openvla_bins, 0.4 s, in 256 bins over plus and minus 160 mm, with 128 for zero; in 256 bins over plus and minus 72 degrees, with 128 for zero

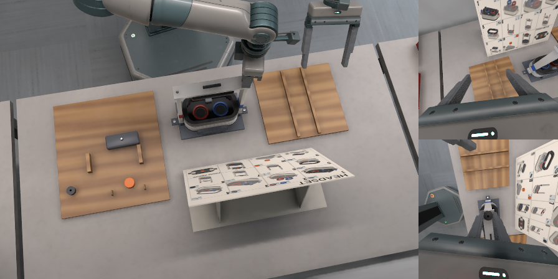R 102 -167 1080, -3 30 95, -7 95 -30, 25. L 326 -218 1119, 0 79 61, -100 4 -4, 105. Camera 1218, 2 -30 -95

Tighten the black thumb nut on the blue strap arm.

129 128 128 125 155 213 38 128 128 128 128 128 128 209
